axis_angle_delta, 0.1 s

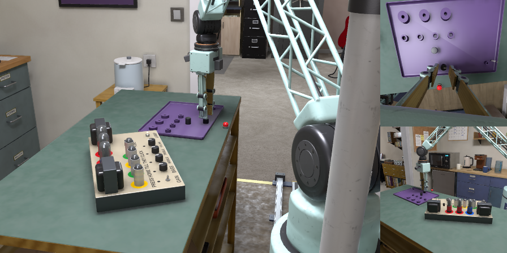R 649 -600 54, 0 0 -100, 6 -100 0, 37. Base. Camera -98 750 595, 48 -80 -37, -86 -52 -1

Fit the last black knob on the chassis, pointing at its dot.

position: 0.0 0.0 -0.3
base: 0.0 0.0 0.0
